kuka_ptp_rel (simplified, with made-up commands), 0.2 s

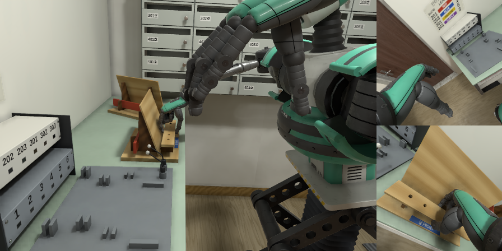R joints 79 97 -82 130 55 -47 47, 454 -343 65, 3 0 -100, 100 2 3, 24, tips 15 20 124, 15 73 125, 6 45 63, -10 42 56, -22 42 51. L joints 104 108 -41 134 108 -94 32, 316 344 355, -1 0 -100, -100 -1 1, 96, tips 15 12 123, 21 -106 124, 4 -106 125, -13 -107 122, -28 -104 102. Torso joints 178. Base. Camera 382 631 423, 0 -95 -32, -100 -2 5

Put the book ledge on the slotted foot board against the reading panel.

R: PTP_REL {A1 -0.54, A2 -0.24, A3 -0.43, A4 -0.30, A5 -0.98, A6 0.65, A7 0.56}
R: GRIP(9.0)
